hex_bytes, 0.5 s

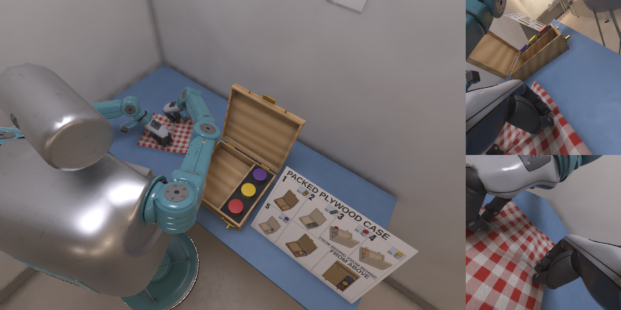R -239 904 774, 0 100 9, -96 -2 27, 0, tips 15 33 125, 21 48 125, 5 48 125. L -268 905 632, 3 100 -1, -96 3 27, 0, tips 15 -35 124, 21 -50 125, 5 -49 125. Base. Camera 922, 5 84 54, 100 -6 0

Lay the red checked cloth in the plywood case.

7C680B56E800800800FFF80380F7F38008008008067EC7FF80A7E1567800800800FFF8047F08087FD80E807800800800800800800
